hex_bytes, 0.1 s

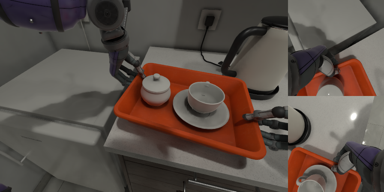R 249 250 178, -60 59 55, 59 78 -21, 5, tips 15 31 124, 22 48 125, 4 54 125, -13 54 121. L -13 253 360, 70 71 6, 70 -66 -25, 1, tips 15 -36 124, 21 -51 125, 3 -55 126, -13 -55 122. Camera 315, 0 69 73, 100 0 0

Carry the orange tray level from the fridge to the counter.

7FF82D80B8007FF800FFF8008008008008008008008008008008008007F17F982A800800800FFF800800800800800800800800800800800800
